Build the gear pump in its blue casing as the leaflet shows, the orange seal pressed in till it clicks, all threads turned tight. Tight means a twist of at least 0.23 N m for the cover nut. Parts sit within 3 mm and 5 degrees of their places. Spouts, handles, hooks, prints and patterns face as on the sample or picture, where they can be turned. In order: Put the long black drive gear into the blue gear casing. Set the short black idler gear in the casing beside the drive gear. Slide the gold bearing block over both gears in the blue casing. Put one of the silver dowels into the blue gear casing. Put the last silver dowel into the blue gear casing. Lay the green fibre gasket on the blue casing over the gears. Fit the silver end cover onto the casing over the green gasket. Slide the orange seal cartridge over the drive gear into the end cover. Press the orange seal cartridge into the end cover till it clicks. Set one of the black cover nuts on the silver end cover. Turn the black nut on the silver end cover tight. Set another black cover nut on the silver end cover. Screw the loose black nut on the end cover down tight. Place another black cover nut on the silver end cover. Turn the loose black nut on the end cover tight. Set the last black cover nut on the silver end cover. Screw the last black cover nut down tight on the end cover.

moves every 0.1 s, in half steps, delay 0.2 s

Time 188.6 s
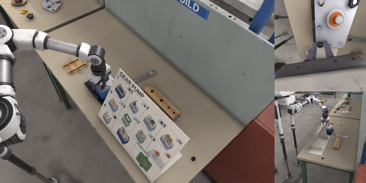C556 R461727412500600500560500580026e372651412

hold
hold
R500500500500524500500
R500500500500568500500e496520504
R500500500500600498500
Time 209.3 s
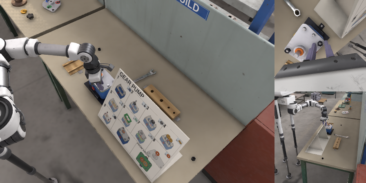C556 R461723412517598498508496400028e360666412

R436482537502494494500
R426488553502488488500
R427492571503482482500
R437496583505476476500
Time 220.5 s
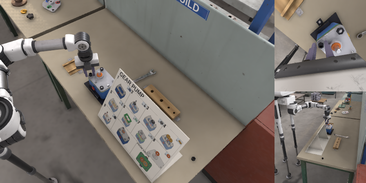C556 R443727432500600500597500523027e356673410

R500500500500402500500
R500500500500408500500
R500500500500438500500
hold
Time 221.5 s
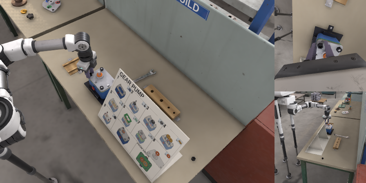C556 R443727432500600500536500593027e356673410

R502498500500586500500
R500500500500610500500
R500500500500614500500e500506502
R502500500500614500500
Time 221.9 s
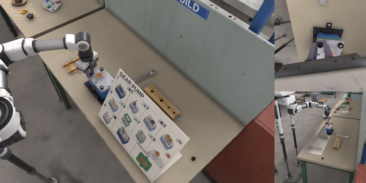C556 R444727432500600500562500579018e356673410

R502500500500614498500
R500500500500616498500
R500500500500616498500
R500500500502614498500
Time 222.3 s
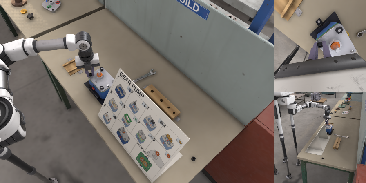C556 R444727432500600500599500510016e357673410

R500500500502614498500
R500500500500614498500e502508500
R500500500500614500500
R500500500500614500500
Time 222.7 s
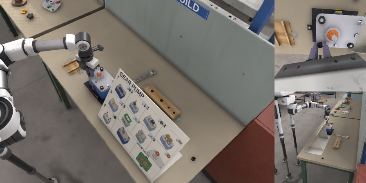C556 R444727432500600500582500443016e356673410

R500500500500616498500
R500500500500616498500
R500500500500614498500
R500500500500614500500
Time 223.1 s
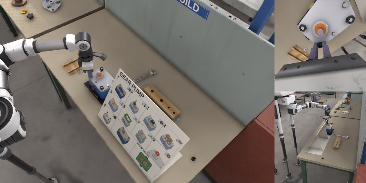C556 R444727432500600500506500400016e357674410

R500500500500616500500
R500500500500616500500e500506500
R500500500500614498500
R500500500500614498500
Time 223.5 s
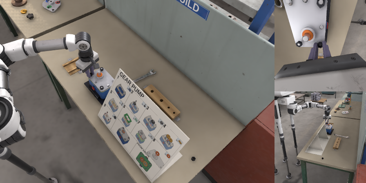C556 R444727432500600500440500420016e357674410

R500500500502614498500
R500500500502614498500
R500500500500616498500
R500500500500616500500
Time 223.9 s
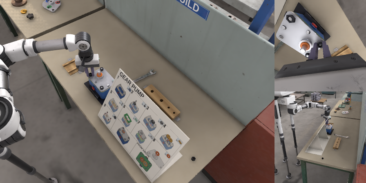C556 R444727432500600500401500488016e357674410

R500500500500608500500e500508500
R502500500500570498500
hold
hold
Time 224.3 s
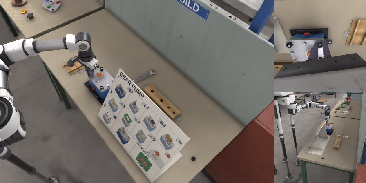C556 R444727432500600500429500570016e357674410

R500500500500500500500
R500500500500500500510
hold
hold
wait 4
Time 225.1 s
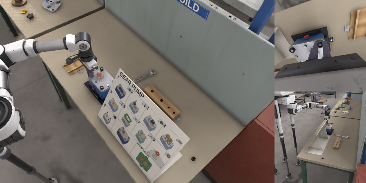C556 R444727432500600500438500578016e357675410

hold
R500500500500492500500
R500500500500456500500
R500500500500414500500
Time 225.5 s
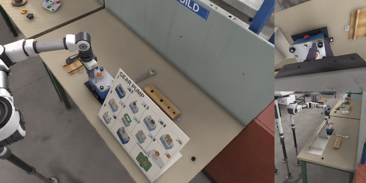C556 R444727432500600500438500578026e357675410

R500500500500392500500
R500500500500386500500
R500500500500386500500
R500500500500386502500
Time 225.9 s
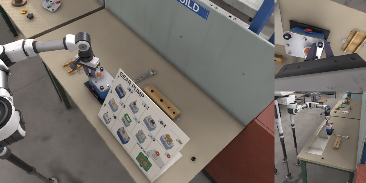C556 R444727432500600500405500531026e357675410

R500500500498386502500e502502502
R500500500498384500500
R500500500500384500500
R500496502500386500500
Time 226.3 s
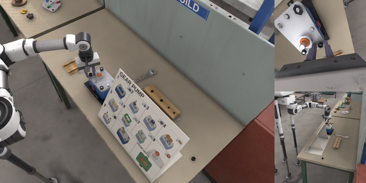C556 R444727432500600500412500452026e357674410

R500500500500386500500
R500500500500386500500
R500500500500386500500
R500500500498386500500e500512502
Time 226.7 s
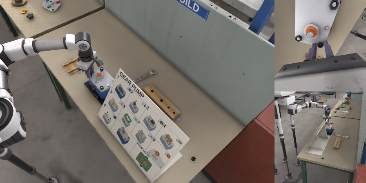C556 R444727432500600500474500404026e356673410

R500500500498384500500
R500502500500384500500
R500500500500386502500
R500500500500386502500
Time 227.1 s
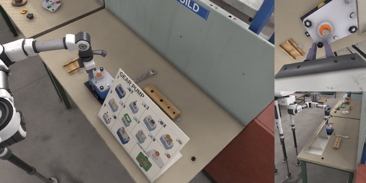C556 R444727432500600500552500414026e356674410

R500500500500386500500
R500500500500386500500e498510500
R500500500498386500500
R500500500498386500500
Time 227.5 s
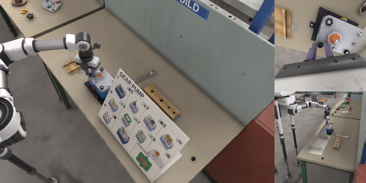C556 R444727432500600500595500468026e357672410

R500500500500384502500e500500502
R500500500500384502500
R502500500500386500500
R500500500500394500500
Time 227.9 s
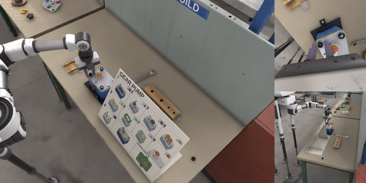C556 R444727432500600500584500555026e356674410

R500500500500430500500
hold
hold
R500500500500500500500
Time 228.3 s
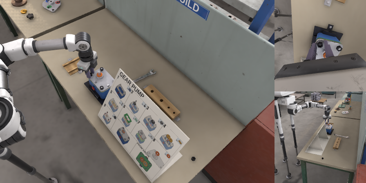C556 R444727432500600500537500593026e356673410

hold
hold
R500500500500500500486
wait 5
R500500500500508500500
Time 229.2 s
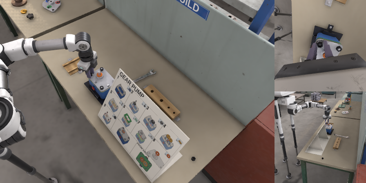C556 R444727432500600500537500593017e356673410

R500500500500544500496
R500500500500586500500
R500500500500610500500e500508502
R500500502500614500500
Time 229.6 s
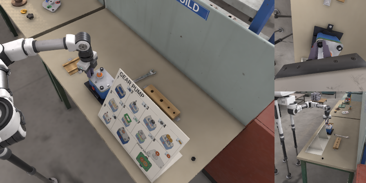C556 R444727432500600500547500588016e356673410

R500500502500614498500
R500500502500614498500
R500500502502614498500
R500500502502614498500
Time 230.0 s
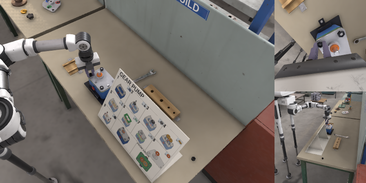C556 R444727432500600500596500529016e357674410

R502500502502616498500
R502500502500616500500
R502500502500614498500
R502500502500614498500
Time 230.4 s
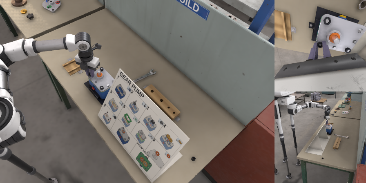C556 R444727432500600500587500451016e357674410

R502500502502614498500
R502500500502614498500
R502500500500614498500
R502500500500616498500
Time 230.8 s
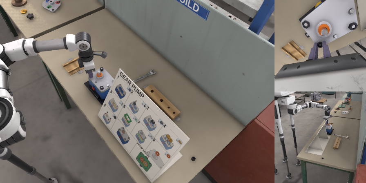C556 R444727432499600500525500403016e357673410

R502500500500616498500
R502500500500616498500
R502500500500614498500
R502500500500614498500
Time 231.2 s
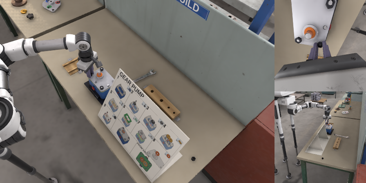C556 R444727432499600500448500415016e357673410

R502500500500614498500
R502500500500616498500
R502500500500616498500
R500500500500614498500
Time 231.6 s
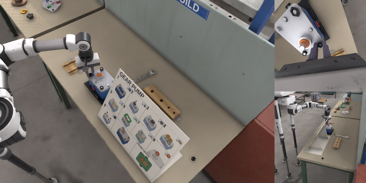C556 R444727432499600500402499479016e357673410

R500500500500614498500
R500500500500608498500
R500500500500570498500
R500500500500528498500
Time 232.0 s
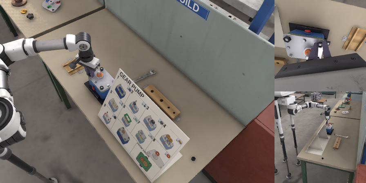C556 R444727432499600500417500556016e357673410

hold
Re502512502
R500500500500500500500
hold
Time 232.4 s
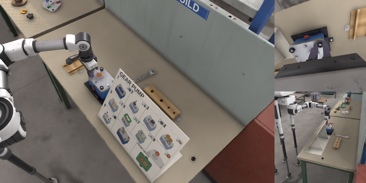C556 R444727432500600500438500579016e356673410

R500500500500500500510
hold
hold
hold
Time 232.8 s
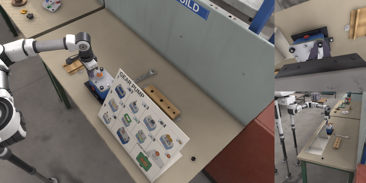C556 R444727432500600500438500579016e357674410

R500500500500492500500
R500500500500456500500e502508500
R500500500500414500500
R500500500498390500500
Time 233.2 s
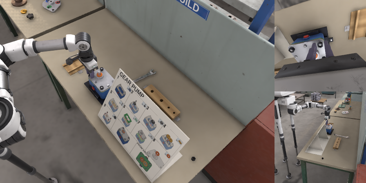C556 R444727432500600500435500576026e357674410

R500500500498386500500
R500500500500386500500
R500500500500386502500e500504500
R500500500500386502500
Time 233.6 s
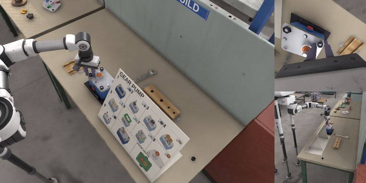C556 R444727432500600500402500521026e356675410

R500500500500386500500
R500502500500384500500
R500500500500384500500
R500500500498386500500
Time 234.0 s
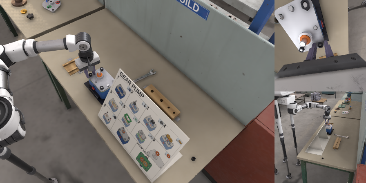C556 R444727432500600500423500436026e357675410

R500500500498386500500
R500500500500386500500e500502500
R500500500500386502500
R500500500500386500500
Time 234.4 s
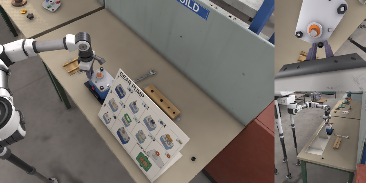C556 R444727432500600500493500400026e356674410

R500498500500384500500e502504500
R500500500500384500500
R500500500498386500500
R500502500498386500500
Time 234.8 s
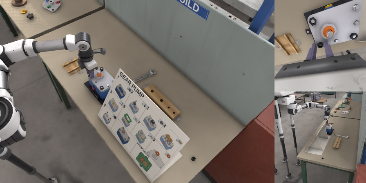C556 R444727432500600500567500426026e356674410

R500500500500386502500
R500500500500386502500
R500500500500386500500
R500500500500386500500e500502500
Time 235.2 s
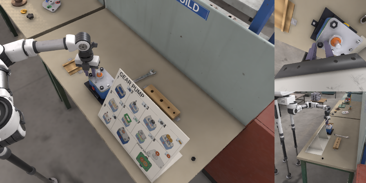C556 R444727432500600500600500497026e356674410

R500500500500386500500
R500500500498384500500
R500498500498392500500
R500500500498430502500
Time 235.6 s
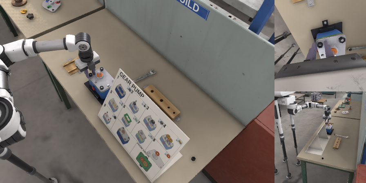C556 R444727432500600500572500570026e356674410

R500500500500472502500
hold
hold
R500500500500500500486
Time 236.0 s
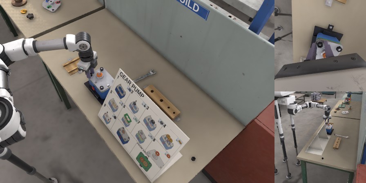C556 R444727432500600500537500593026e357673410

hold
hold
hold
hold
hold
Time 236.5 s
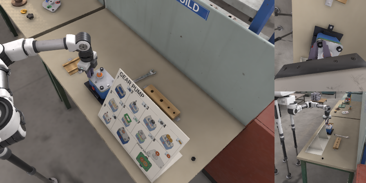C556 R444727432500600500537500593016e357673410

R500500500500508500496
R500500500500546498500
R500500500500586498500
R500500500500608498500
R500500500502614500500
R500500500502614498500
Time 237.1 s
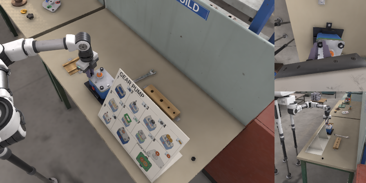C556 R444727432500600500563500578016e356673410

R500500500500614498500
R500500500500614498500
R500500500500616498500
R500500500500616498500
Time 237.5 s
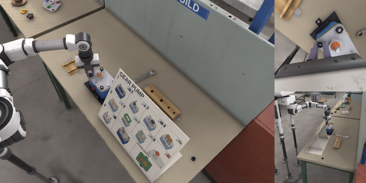C556 R444727432500600500600500510016e356673410

R500500500500614498500
R502500500500614498500
R502500500500614498500
R502500500500614498500
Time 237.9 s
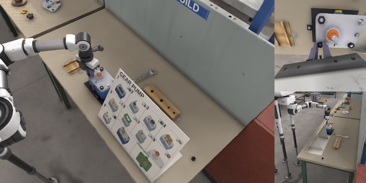C556 R444727432500600500576500435016e356673410

R500500500500614498500
R500500500500616498500
R500500500500616498500
R502500500500614498500
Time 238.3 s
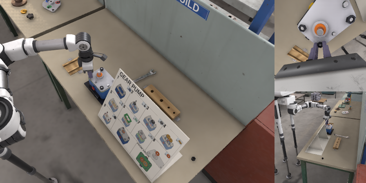C556 R444727432499600500506500400016e357673410

R502500500500614498500
R502500500500614498500
R500500500500616498500
R500500500500616498500
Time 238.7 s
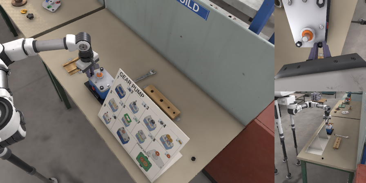C556 R444727432500600500432500427016e357673410

R500500500500614498500
R502500500500614498500
R502500500500614498500
R500500500500614498500
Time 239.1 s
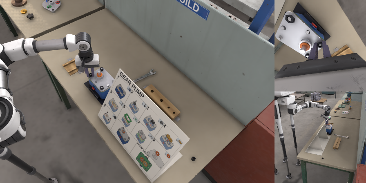C556 R444727432500600500400500499016e357673410

R500500500500608498500
R500500500500570498500
R500500500500528498500
hold
